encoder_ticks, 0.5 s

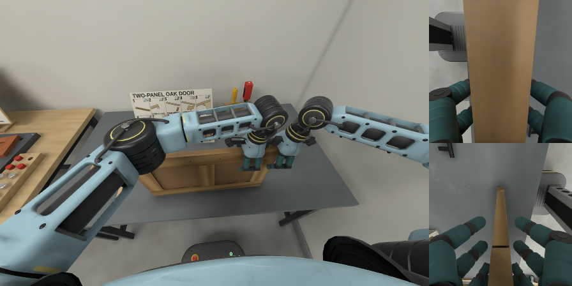R joints 91 77 -96 125 -85 77 47, 382 -246 220, 1 20 -98, -100 0 -1, 36, tips 19 -26 131, 19 26 131, -19 26 131, -19 -26 131. L joints 83 -17 -86 67 -99 99 83, 382 -145 223, 0 11 -99, 100 -1 0, 36, tips 18 26 131, 19 -26 131, -19 -26 131, -19 26 131. Torso joints 773. Base. Camera 123 -9 668, 63 -6 -78, -10 -99 0
3086,2924,950,3470,1080,2921,2581,36,19,-26,131,19,26,131,-19,26,131,-19,-26,131,2991,1859,1065,2814,921,3171,2994,36,18,26,131,19,-26,131,-19,-26,131,-19,26,131,773,0,0,2048

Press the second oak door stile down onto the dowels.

3069,2913,938,3453,1067,2903,2574,36,19,-26,131,19,25,131,-19,26,131,-19,-25,131,2978,1849,1047,2789,914,3161,2980,36,18,25,131,19,-26,131,-19,-26,131,-19,26,131,770,0,0,2048
